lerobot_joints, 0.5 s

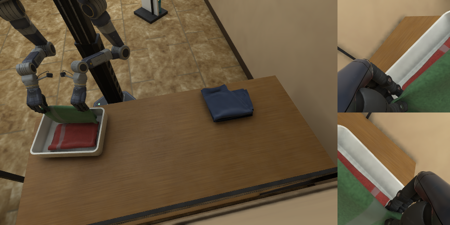R joints -21 -5 12 112 1 -61 -3, 452 -141 199, 16 0 -99, 97 20 16, 4, tips 11 32 125, 21 50 126, 3 52 127, -13 48 122, -28 49 110. L joints 66 12 -99 108 -9 -64 26, 454 64 201, 17 0 -99, -96 21 -16, 3, tips 22 -35 125, 25 -54 127, 3 -50 126, -13 -48 122, -28 -49 109. Torso joints 759. Base. Camera 1020 556 1079, -50 1 -86, 4 100 -1
{"right_j1.pos": -20.9, "right_j2.pos": -5.5, "right_j3.pos": 12.0, "right_j4.pos": 111.9, "right_j5.pos": 1.5, "right_j6.pos": -60.5, "right_j7.pos": -3.0, "right_grip.pos": 5, "right_thumb_x.pos": 11.0, "right_thumb_y.pos": 31.9, "right_thumb_z.pos": 124.8, "right_index_x.pos": 21.4, "right_index_y.pos": 50.2, "right_index_z.pos": 125.6, "right_middle_x.pos": 2.6, "right_middle_y.pos": 52.3, "right_middle_z.pos": 126.7, "right_ring_x.pos": -13.0, "right_ring_y.pos": 47.7, "right_ring_z.pos": 122.3, "right_little_x.pos": -28.1, "right_little_y.pos": 49.1, "right_little_z.pos": 109.6, "left_j1.pos": 65.9, "left_j2.pos": 11.5, "left_j3.pos": -98.9, "left_j4.pos": 108.2, "left_j5.pos": -9.2, "left_j6.pos": -64.3, "left_j7.pos": 25.6, "left_grip.pos": 3, "left_thumb_x.pos": 21.6, "left_thumb_y.pos": -34.9, "left_thumb_z.pos": 125.1, "left_index_x.pos": 25.4, "left_index_y.pos": -54.4, "left_index_z.pos": 126.9, "left_middle_x.pos": 3.3, "left_middle_y.pos": -50.5, "left_middle_z.pos": 125.8, "left_ring_x.pos": -12.7, "left_ring_y.pos": -47.5, "left_ring_z.pos": 122.1, "left_little_x.pos": -27.5, "left_little_y.pos": -48.8, "left_little_z.pos": 109.3, "t1.pos": 758.8, "forward.pos": 0.0, "left.pos": 0.0, "turn_left.pos": 0.0}

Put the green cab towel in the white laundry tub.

{"right_j1.pos": -20.5, "right_j2.pos": -4.1, "right_j3.pos": 12.4, "right_j4.pos": 106.3, "right_j5.pos": 2.0, "right_j6.pos": -56.4, "right_j7.pos": -4.1, "right_grip.pos": 0, "right_thumb_x.pos": 18.5, "right_thumb_y.pos": 62.8, "right_thumb_z.pos": 113.0, "right_index_x.pos": 19.3, "right_index_y.pos": 33.6, "right_index_z.pos": 118.2, "right_middle_x.pos": 4.3, "right_middle_y.pos": 42.2, "right_middle_z.pos": 121.5, "right_ring_x.pos": -12.8, "right_ring_y.pos": 47.6, "right_ring_z.pos": 121.8, "right_little_x.pos": -28.0, "right_little_y.pos": 49.5, "right_little_z.pos": 109.6, "left_j1.pos": 61.8, "left_j2.pos": 12.0, "left_j3.pos": -94.2, "left_j4.pos": 102.7, "left_j5.pos": -8.1, "left_j6.pos": -60.0, "left_j7.pos": 25.8, "left_grip.pos": 0, "left_thumb_x.pos": 18.7, "left_thumb_y.pos": -63.0, "left_thumb_z.pos": 113.1, "left_index_x.pos": 18.8, "left_index_y.pos": -33.7, "left_index_z.pos": 117.9, "left_middle_x.pos": 4.4, "left_middle_y.pos": -42.6, "left_middle_z.pos": 121.4, "left_ring_x.pos": -12.7, "left_ring_y.pos": -47.7, "left_ring_z.pos": 122.0, "left_little_x.pos": -27.5, "left_little_y.pos": -48.7, "left_little_z.pos": 109.3, "t1.pos": 758.9, "forward.pos": 0.1, "left.pos": 0.1, "turn_left.pos": 0.0}
